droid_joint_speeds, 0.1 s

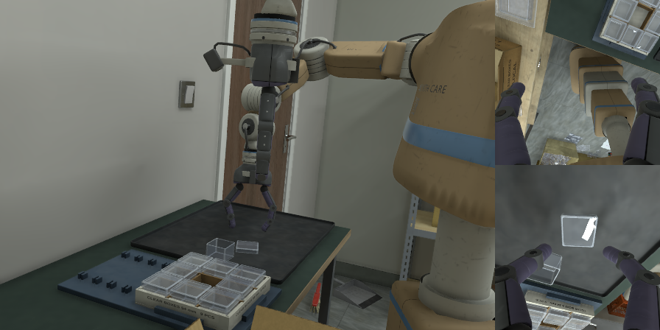R joints 95 44 -125 97 -51 4 -39, 383 -316 68, 0 14 -99, -100 -1 0, 63, tips 0 -40 146, 0 39 147. L joints 129 18 -112 106 -71 33 -93, 363 161 315, 0 0 -100, 0 -100 0, 126, tips 0 75 146, 0 -74 147. Torso joints 560. Base. Camera 364 776 422, 3 -98 -19, -100 -4 8

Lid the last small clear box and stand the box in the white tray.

[-0.11, -0.03, -0.01, -0.07, 0.08, -0.04, -0.03, 0.50, 0.000, 0.000, 0.000, 0.000, 0.000, 0.000, 0.00, 0.00, 0.00, 0.00, 0.00, 0.00, 0.00, 0.00, 0.000, 0.000, 0.000, 0.000, 0.000, 0.000, 0.000, 0.000, 0.000, 0.00]
